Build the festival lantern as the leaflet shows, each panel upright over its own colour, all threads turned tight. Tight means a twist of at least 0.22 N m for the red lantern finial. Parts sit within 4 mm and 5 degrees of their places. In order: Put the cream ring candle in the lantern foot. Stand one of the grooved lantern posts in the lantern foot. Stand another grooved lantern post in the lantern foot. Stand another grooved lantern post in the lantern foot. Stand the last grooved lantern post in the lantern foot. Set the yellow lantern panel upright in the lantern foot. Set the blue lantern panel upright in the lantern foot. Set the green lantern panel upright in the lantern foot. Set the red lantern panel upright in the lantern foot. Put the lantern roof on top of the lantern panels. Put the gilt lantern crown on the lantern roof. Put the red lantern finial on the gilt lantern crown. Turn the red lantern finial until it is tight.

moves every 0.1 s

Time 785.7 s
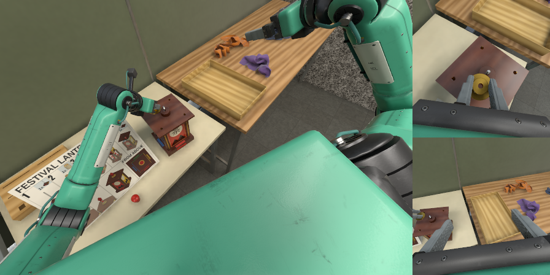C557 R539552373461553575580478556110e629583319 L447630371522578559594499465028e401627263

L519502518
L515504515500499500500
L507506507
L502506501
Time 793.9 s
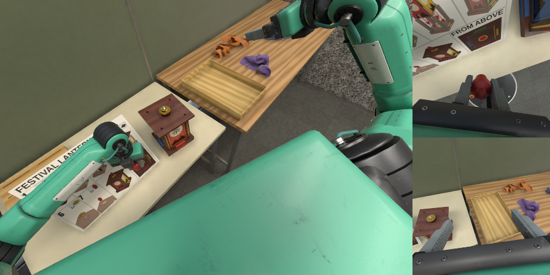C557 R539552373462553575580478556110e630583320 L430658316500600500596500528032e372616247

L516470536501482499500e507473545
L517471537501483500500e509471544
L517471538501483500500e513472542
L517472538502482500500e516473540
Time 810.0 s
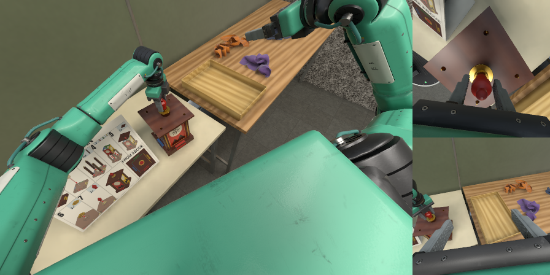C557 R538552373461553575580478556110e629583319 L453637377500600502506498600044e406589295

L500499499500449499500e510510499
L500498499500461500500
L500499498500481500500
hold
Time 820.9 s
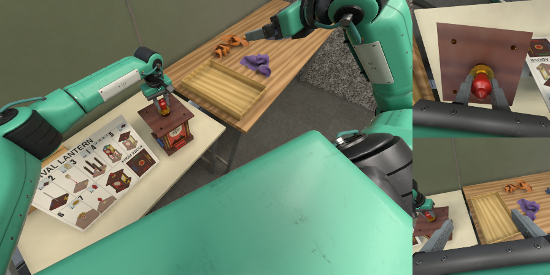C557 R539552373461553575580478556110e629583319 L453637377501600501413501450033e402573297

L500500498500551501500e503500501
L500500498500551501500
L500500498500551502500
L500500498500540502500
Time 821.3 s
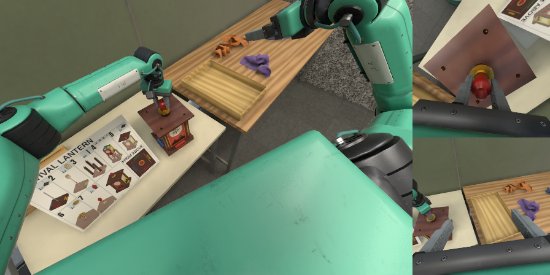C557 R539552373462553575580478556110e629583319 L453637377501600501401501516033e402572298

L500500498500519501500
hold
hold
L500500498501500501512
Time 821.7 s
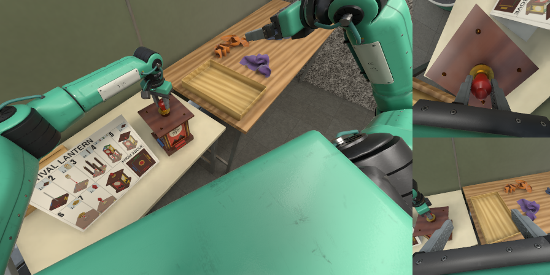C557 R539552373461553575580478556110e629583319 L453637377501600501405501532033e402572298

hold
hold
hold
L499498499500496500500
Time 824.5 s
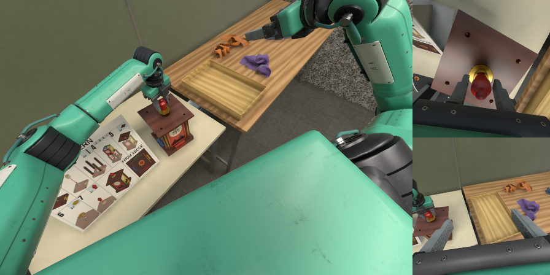C557 R538552373461553575580478556110e629583319 L453637377500600501547499588045e405586295

L500500498501449500500
L500499499501448499500
L500499498500448499500
L500499498500452499500
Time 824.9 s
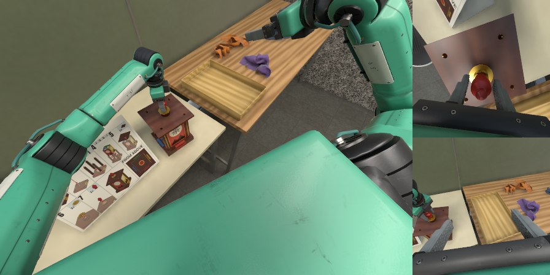C557 R538552373461553575580478556110e629583319 L453638377500600502471499596045e408590294

L500499499500471500500
L499499498500490500500
hold
hold
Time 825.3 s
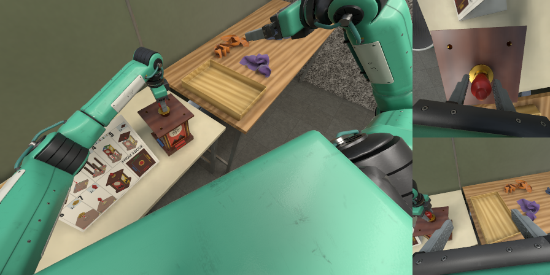C557 R538552373461553575580478556110e629583319 L453638377500600501455499589045e408592294

L500499499500500500460
L500499499500500500460
L500499499501501500460
hold
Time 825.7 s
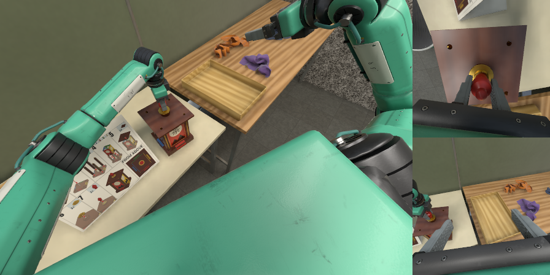C557 R538552373461553575580478556110e629583319 L453638377500600501455499589033e408592294

L499499499500503500500
L499499498500521501500
L500499498500542501500
L500500498500551501500
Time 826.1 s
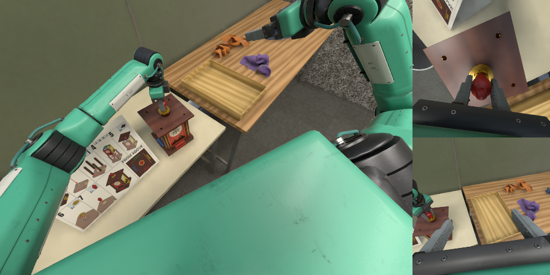C557 R538552373461553575580478556110e629583319 L453638377500600501496499600033e407590294

L500500498500552501500
L500500498500551501500e499494502
L500500498500551501500
L500500498500552501500
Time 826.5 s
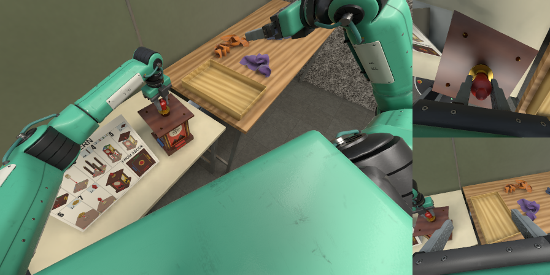C557 R538552373461553575580478556110e629583319 L453637377501600502568498574033e405586295

L500500498500552501500
L500499498500552502500
L500499498500552502500
L500499498500552502500
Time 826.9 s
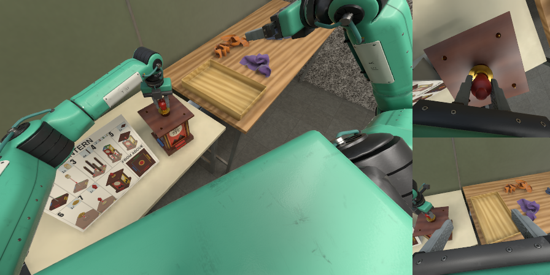C557 R539552373461553575580478556110e630583319 L453637377501600502599499514033e404582296

L500499498500552502500
L500499498500552502500
L500499498500552502500e503496502
L500499498500552502500
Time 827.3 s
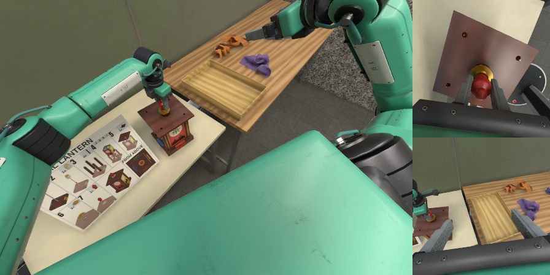C557 R539552373461553575580478556110e629583319 L453638377501600501573500432033e403580296

L500499498500552502500
L500499498501552502500
L500499498501550502500
L500499498501539501500
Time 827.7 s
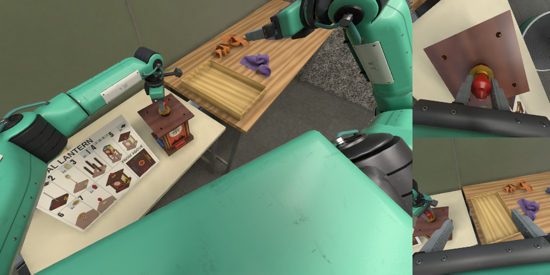C557 R539552373461553575580478556110e629583319 L453638377500600501507501400033e403577297

L500499498501528501500
L500499498501520501500
L500499498501515500500
L500499498501511500500
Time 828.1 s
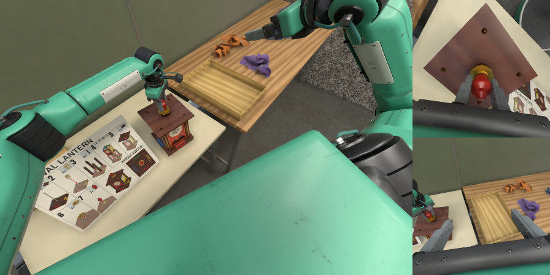C557 R538552372461553575580478556110e629583319 L453638377500600501478501402033e402575297

L500499498501508500500
hold
hold
L500501498501508500500
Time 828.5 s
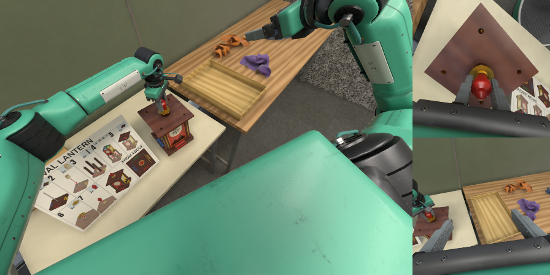C557 R538552372461553575580478556110e629583319 L453638377500600501472501404033e402575297

L500502498501517500500
L500503498500525500500
L500503498500531501500
L500504498500533501500
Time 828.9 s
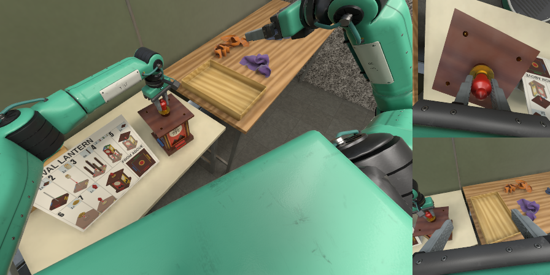C557 R538552373461553575580478556110e629583319 L453638378500600502436501423033e402574298

L500504498500533500500
L500504498500534500500
L500504498500533501500
L500504498500530501500
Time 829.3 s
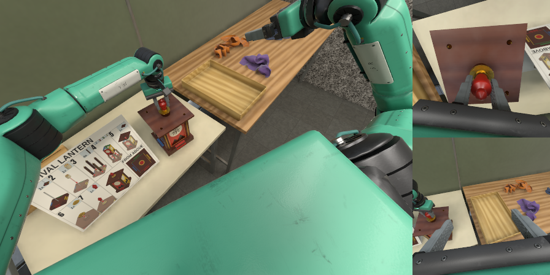C557 R538552373461553575580478556110e629583319 L453638378500600502410501457033e402573298

L500504498500526500500e503504501
L500504498500520500500e502504500
L500504498500516500500e503504501
L500503499499513500500
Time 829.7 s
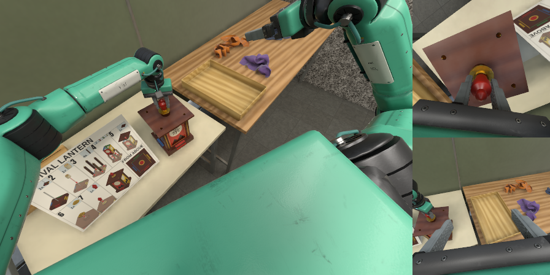C557 R538552373461553575580478556110e629583320 L453638378500600502401500485033e402573298

L500503499499510500500
hold
hold
L500503499500502500537
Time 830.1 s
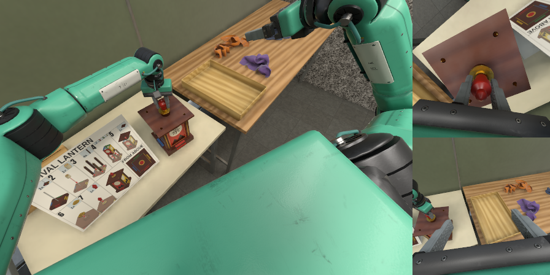C557 R538552373461553575580478556110e629583320 L453638378500600501400500493033e402573298

hold
hold
hold
L499496497
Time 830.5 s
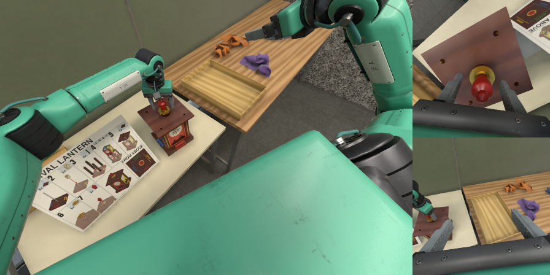C557 R538552373461553575580478556110e629583319 L453639377500600501400500494070e402573297

L499486497
L499474497
L499466494
L499463487
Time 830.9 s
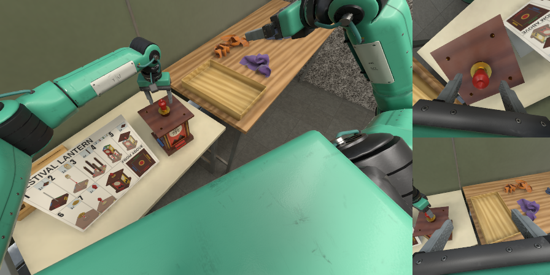C557 R538552373461553575580478556110e629583319 L453628376500600501400500494070e400569297

L498466473
L497472463
L496479464500500500500
L497484471
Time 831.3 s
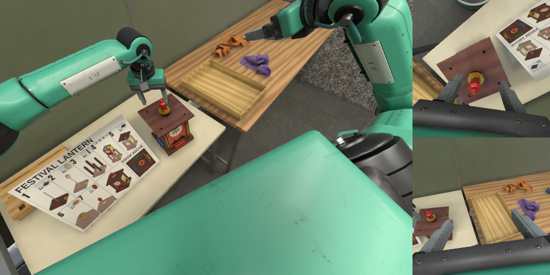C557 R538552373461553575580478556110e630583319 L452616362500600502400500494070e389563293

L499491483
hold
hold
L500500499500500500500
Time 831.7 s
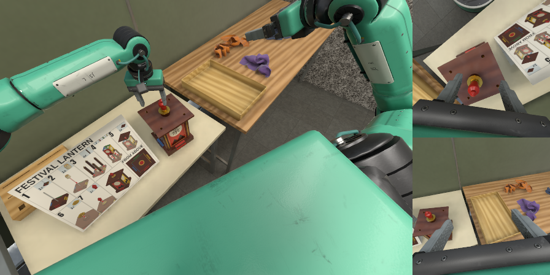C557 R539552373461553575580478556110e629583319 L452615360500600501400500494070e386562291

L499500498
hold
L499499498
hold
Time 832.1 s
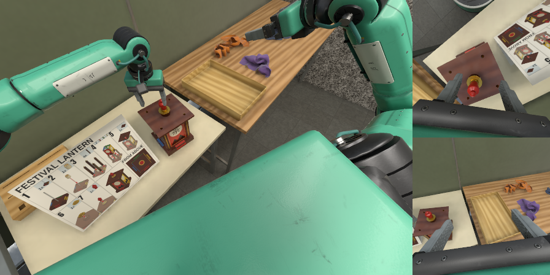C557 R539552373461553575580478556110e629583319 L452615360500600501400500494070e386562291

hold
hold
hold
hold
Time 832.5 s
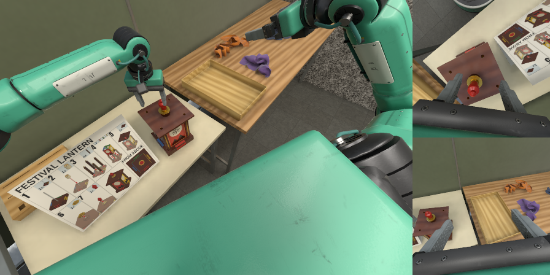C557 R539552373461553575580478556110e629583319 L452615360500600501400500494070e386562291

hold
hold
hold
hold
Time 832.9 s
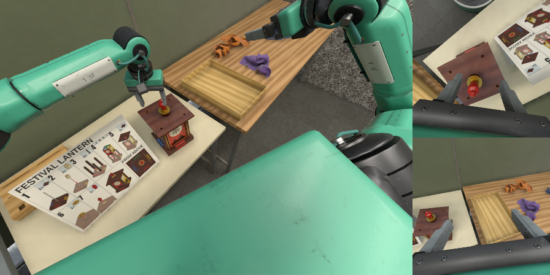C557 R539552373461553575580478556110e629583319 L452615360500600501400500494070e386562291

done
